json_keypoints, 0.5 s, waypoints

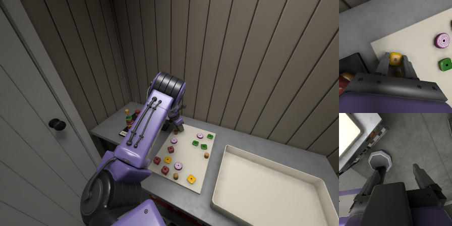R 374 -403 356, 0 0 -100, 0 -100 0, 94. L 526 553 28, 37 -2 -93, -7 -100 0, 34. Base. Head 55 36. Camera 101 71 619, 46 66 -59, 82 -58 0
{"right": {"points": [373.7, -403.2, 476.2, 373.7, -346.1, 356.3, 373.7, -460.1, 356.2]}, "left": {"points": [481.3, 556.0, 139.8, 524.1, 526.1, 28.4, 527.8, 580.2, 28.5]}, "base": [0.0, 0.0, 0.000], "head": [0.957, 0.632]}

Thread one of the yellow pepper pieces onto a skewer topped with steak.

{"right": {"points": [373.3, -403.1, 475.7, 373.4, -346.0, 355.8, 373.4, -460.0, 355.7]}, "left": {"points": [480.8, 558.4, 174.5, 523.4, 529.0, 63.2, 527.7, 580.5, 63.3]}, "base": [-0.1, 0.0, 0.001], "head": [0.955, 0.631]}
